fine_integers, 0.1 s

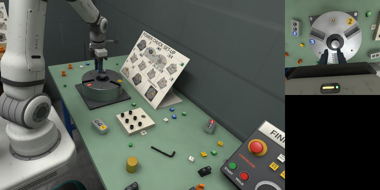R 419 222 1002, 0 0 -100, -8 -100 0, 29. Base. Camera 29 -556 1474, 55 60 -58, 79 -61 12
41938,22217,100151,-31345,1289,-48,2886,0,0,0

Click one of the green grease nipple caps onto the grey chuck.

37816,26191,100131,-31277,-2404,-38,2878,-3,0,0
